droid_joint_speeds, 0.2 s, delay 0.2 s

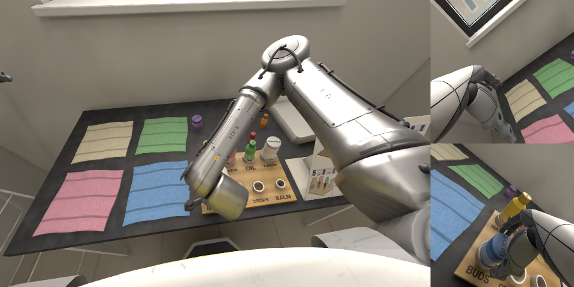R joints 90 22 -102 138 -135 98 -40, 350 -33 89, 0 0 -100, 100 -1 0, 76, tips 11 5 134, 26 96 136, 7 97 136, -11 43 71. L joints 20 86 18 128 85 -94 42, 498 456 427, 0 0 -100, -100 0 0, 104, tips 9 10 133, 25 -112 135, 7 -113 135, -11 -113 131. Torso joints 739. Base. Head -8 52. Camera 129 -8 631, 61 -9 -79, -14 -99 0

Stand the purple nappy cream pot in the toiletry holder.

[0.26, 0.17, 0.30, 0.13, 0.39, -0.02, -0.08, 0.27, 0.000, 0.000, 0.000, 0.000, 0.000, 0.000, 0.000, 0.000, 0.000, 0.000, 0.000, 0.000, 0.00, 0.00, 0.00, 0.00, 0.00, 0.00, 0.00, 0.00, 0.000, 0.000, 0.000, 0.000, 0.000, 0.000, 0.000, 0.000, 0.000, 0.000, 0.000, 0.000, 0.000, 0.000, 0.000, 0.00, 0.00, 0.00]
